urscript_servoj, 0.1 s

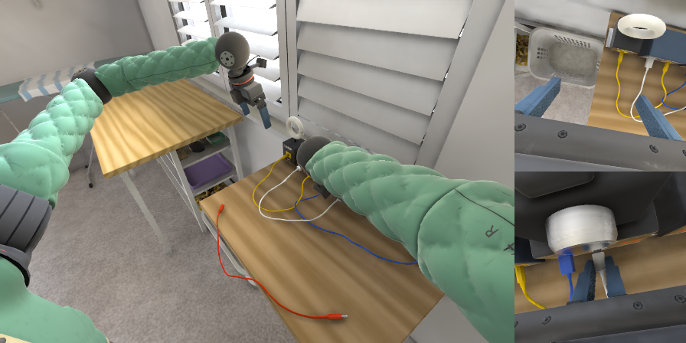R joints 107 2 -114 94 -103 59 -98, 767 269 53, 44 14 -89, 29 -96 0, 15. L joints 126 84 -113 119 89 -91 50, 626 545 202, 20 6 -98, 28 -96 0, 110. Torso joints 538. Camera 459 -151 575, 16 76 -64, 95 -30 -12
servoj([1.8663, 0.0281, -1.9817, 1.6362, -1.8039, 1.0330, -1.7098]) # right
rq_move(219) # right
servoj([2.1952, 1.4695, -1.9750, 2.0780, 1.5559, -1.5944, 0.8764]) # left
rq_move(1) # left
set_torso([0.538])

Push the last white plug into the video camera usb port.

servoj([1.8611, 0.0233, -1.9820, 1.6167, -1.8023, 1.0299, -1.7221]) # right
rq_move(255) # right
servoj([2.1945, 1.4687, -1.9755, 2.0766, 1.5560, -1.5936, 0.8758]) # left
